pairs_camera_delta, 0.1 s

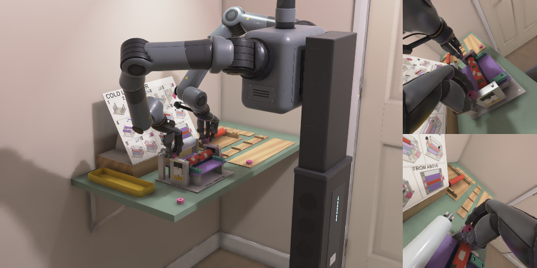R 19 20 2133, -1 95 31, 55 -25 80, 16, tips 17 31 123, 25 63 124, 6 64 124, -14 43 56. L -106 72 1972, 0 95 31, -54 26 -80, 15, tips 17 -31 123, 25 -64 124, 6 -62 123, -14 -43 56. Base. Camera 799, 0 -95 -31

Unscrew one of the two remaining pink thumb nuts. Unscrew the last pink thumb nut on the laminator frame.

R: position x=+1 y=+0 z=+0 rotation rx=+0.3 ry=-26.6 rz=-8.9 grip=-15 thumb thumb_x=+1 thumb_y=+21 thumb_z=-7 index index_x=-1 index_y=-11 index_z=-4 middle middle_x=+0 middle_y=-11 middle_z=-4 ring ring_x=+0 ring_y=-1 ring_z=+1 | L: position x=+2 y=+0 z=+2 rotation rx=+0.0 ry=-26.3 rz=-8.8 grip=-15 thumb thumb_x=+4 thumb_y=-25 thumb_z=-10 index index_x=-1 index_y=+14 index_z=-5 middle middle_x=+0 middle_y=+10 middle_z=-4 ring ring_x=+0 ring_y=+1 ring_z=+1
